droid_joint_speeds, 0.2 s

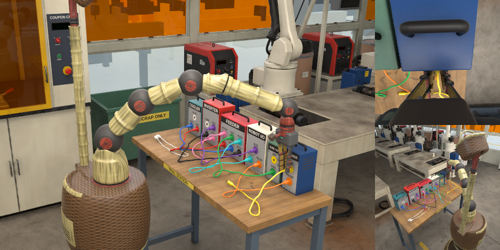R joints 34 41 15 53 2 68 -35, 674 -429 126, 6 0 -100, 1 -100 0, 13. Torso joints 173. Base. Camera -617 -1743 958, 49 81 -34, 86 -51 1

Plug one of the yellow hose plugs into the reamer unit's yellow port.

[-0.01, 0.02, -0.01, -0.03, 0.01, -0.01, 0.01, 1.00, 0.000, 0.000, 0.000, 0.00]
